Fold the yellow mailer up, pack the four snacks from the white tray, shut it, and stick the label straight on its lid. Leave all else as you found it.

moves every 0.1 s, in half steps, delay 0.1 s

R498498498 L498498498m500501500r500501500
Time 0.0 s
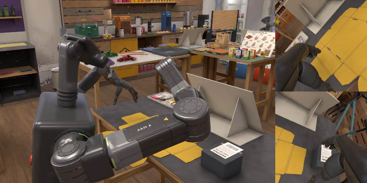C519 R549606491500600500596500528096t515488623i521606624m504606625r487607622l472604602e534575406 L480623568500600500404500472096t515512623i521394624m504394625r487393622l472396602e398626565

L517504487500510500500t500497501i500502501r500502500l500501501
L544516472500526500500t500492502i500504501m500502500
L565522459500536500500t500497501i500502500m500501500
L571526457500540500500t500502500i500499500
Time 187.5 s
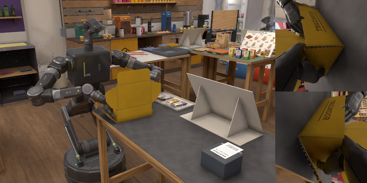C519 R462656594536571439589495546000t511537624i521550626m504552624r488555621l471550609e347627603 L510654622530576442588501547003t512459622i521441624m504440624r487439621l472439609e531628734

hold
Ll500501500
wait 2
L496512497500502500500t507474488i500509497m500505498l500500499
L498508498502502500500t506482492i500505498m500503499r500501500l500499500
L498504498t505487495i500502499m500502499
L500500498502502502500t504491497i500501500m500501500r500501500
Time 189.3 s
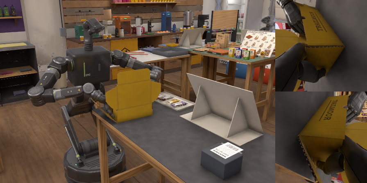C519 R462656593533569436589500546000t512538624i523551626m504551624r488554620l472550609e348627603 L510654622528577442589502546008t513460623i521437625m505438625r487438622l473437609e532627734

hold
hold
hold
Lt500497500
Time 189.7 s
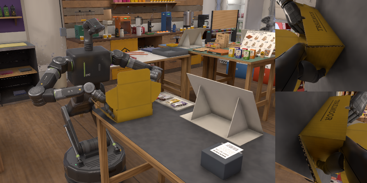C519 R462656593532569435589502546000t512538624i521551626m505551624r488554620l472549609e349627603 L510654622528577442589502546008t513460623i521437625m504438625r487438622l473437609e532627734

hold
R498510498t504520492i499485494m500496498 Lt500497499
R498508498494500499500t504521492 Lt500496499i500501500m500502500
R499506496493500497500
R501504496491500496500
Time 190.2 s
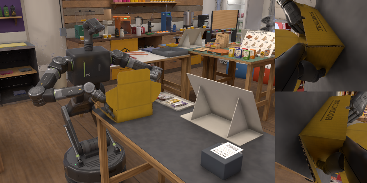C519 R462656593532568434589503546000t512538624i522551626m504551624r488554620l472549609e349627603 L510654622528577442589502546008t512460624i521437625m504438625r487438622l473437609e532627734

R501504496
R501504496 Lr501501500
hold
hold
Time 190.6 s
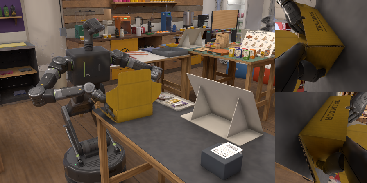C519 R462655593532567433589503546000t512538624i522551626m504551624r488554620l472549609e349627603 L510654622528577442589502546007t512460624i521438625m504438625r488438622l473437609e532627734

L498504500498500498500t500494498i500501499m500502499
L496506499496500497500t501488495i500504498m500504498r500502499l500501500
L496512499496500497500t502480491i500508497m500506497r500503499
L498518500496500499500t503479491i500508498m500506498
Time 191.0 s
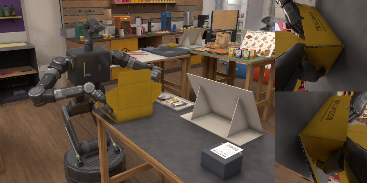C519 R462655593533566432589503546000t512538624i522551626m504551624r488554620l472549609e349627603 L510654622529576442589501546005t512459623i521439624m504439625r488439622l473438609e532627734

L496524499496502497500t503479491r500503499l500501500
L496530499496502497500
L496536499496502497500t506479491
R500506498496498499500 L496540499494502497500l500501500
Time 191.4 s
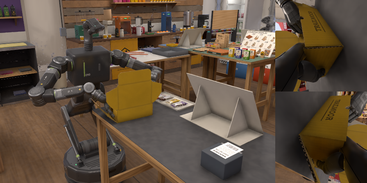C519 R462655593533566432589503546000t512538624i522551626m504551624r488554620l472549609e349627603 L510654622530575441588502547004t511459623i521440624m504440625r488439621l473439609e531628735

Rt503521491m500495497 L498542500
hold
R501506496 Ll500502500
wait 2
R501504496t501511497i499492497m500498499
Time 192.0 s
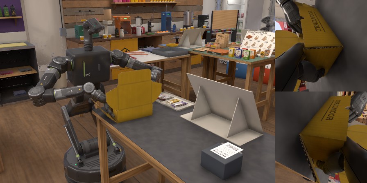C519 R462655593533566432589503546000t512538624i522551626m504551624r488554620l472549609e349627603 L510654622530575441588502547004t511459623i521441624m504440625r488439621l472439610e531628735

R500502498t500500501i500499500m500499500
Rt500499500i500501500m500501500r500501500l500501500
R500502498t500499499i500502500m500502500r500502500l500502500
Rt500499499i500503500m500503500r500503500l500503500
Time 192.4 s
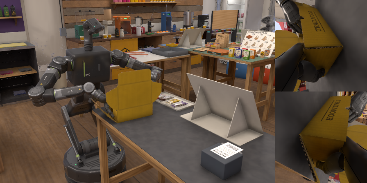C519 R462655593533566432589503546001t512535625i522552626m504552624r488555620l472549609e349627603 L510654622530575441588502547004t511460623i521441624m504440625r488439621l472439610e531628735

R500496498500500500500t500502499i500499500m500500499r500501500l500501500 L498540500
R500472500511500506500t500496500i500505500m500505500r500505500l500506500
R500442502522502512500t501497500i500506499l500506500
R500428502529502518500t502492500i500514500m500510501r500510501l500513500e527432477
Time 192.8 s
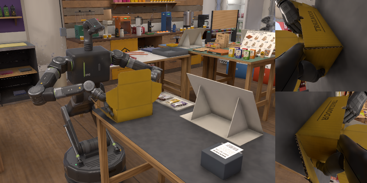C519 R461651593530570436589504546006t512534624i522554626m504555624r488559620l472554609e350625602 L510654622530575441588502547004t511459623i521441624m504440625r488439621l472439610e531628735

R500432500533502519500t502488501i499515500m500513502r500511501l500516500
R501434494535502519500t502486501i499514500m500515501r500515501l500514501
R500436490535502517500t501499500i499500499m500502500r499501500l500504500
R490436488536500513500t501498500i500501500m500503500r499502500l500504500
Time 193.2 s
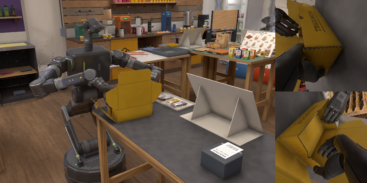C519 R460638594519586454589505546035t514521625i521571626m504570625r488573622l472571610e355613598 L510654622530575441588502547004t511459623i521441624m504440625r488439621l472439610e531628735

R480438486537500509500t501494500i500506500m500507500r500506500l501508500
R470440484538498505500t500487500i500514500m500514500r500513500l501512500
R463442483538498503500t500488500i500513500m500513500r500512500l501511500
R459442480538500503500t500493500
